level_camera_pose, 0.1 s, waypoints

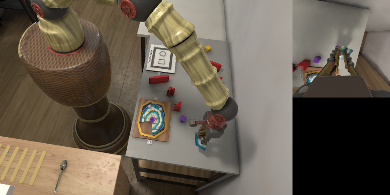R 255 838 290, 1 100 -1, 3 -1 -100, 15. Base. Camera 1792, 0 86 51, 100 0 0
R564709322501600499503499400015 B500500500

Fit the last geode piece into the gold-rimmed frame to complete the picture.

R539709330500600500519500402000
